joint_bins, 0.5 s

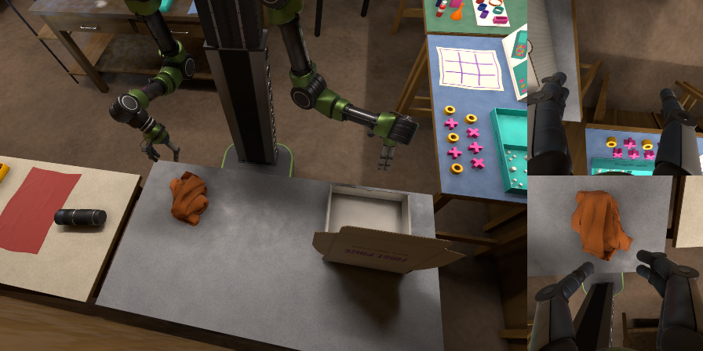R joints 10 -15 130 43 -105 91, 388 -194 1023, 21 0 -98, 0 -100 0, 60, tips 0 -39 146, 12 38 147, -12 38 147. L joints 63 11 87 -38 -113 -74, 215 624 927, 0 0 -100, -100 0 0, 126, tips 0 75 145, 12 -74 147, -12 -74 147. Torso joints 763. Base. Camera 900 345 1943, -45 -15 -88, -15 98 -9

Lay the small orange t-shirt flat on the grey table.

105 132 103 120 146 139 117 128 129 128 128 127 128 128 127 128 128 128 128 128 128 128 255 128 128 128 128 128 128 128 128 128 128 128 128 128
